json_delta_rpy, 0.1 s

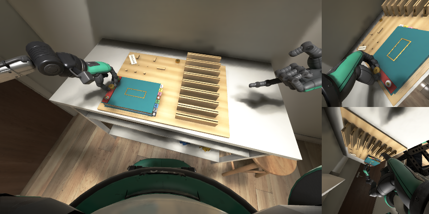R 401 -306 238, 32 91 27, -7 31 -95, 56, tips 17 21 106, 26 143 97, 6 40 64, -10 38 59, -21 38 54. L 446 223 66, -1 1 -100, -87 50 1, 16, tips 15 -31 124, 24 -62 125, 6 -62 125, -9 -41 57, -21 -40 52. Base. Head 1 52. Camera 131 2 446, 49 1 -87, 2 -100 0

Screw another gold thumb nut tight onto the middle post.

{"left": {"rotation": {"roll": -0.1, "pitch": 0.4, "yaw": -9.3}, "grip": 0.02, "ring": {"ring_x": -1.0, "ring_y": -0.8, "ring_z": -0.3}}}
